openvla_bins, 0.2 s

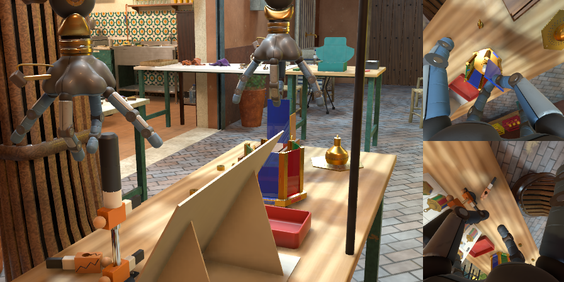R -246 14 928, 2 97 24, 20 -24 95, 35, tips 0 -27 179, 146 0 157, 0 27 179, -146 0 158. L 182 -113 1315, 1 97 23, 31 -22 92, 0, tips 0 9 178, 116 0 177, 0 -8 178, -116 0 177. Base. Camera 474, -2 -97 -24

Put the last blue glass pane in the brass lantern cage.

128 128 128 128 128 128 45 128 128 128 128 128 128 128 128 128 128 128 128 128 142 132 128 128 128 0 128 128 128 128 128 128 128 128 128 128 128 128 128 128 128
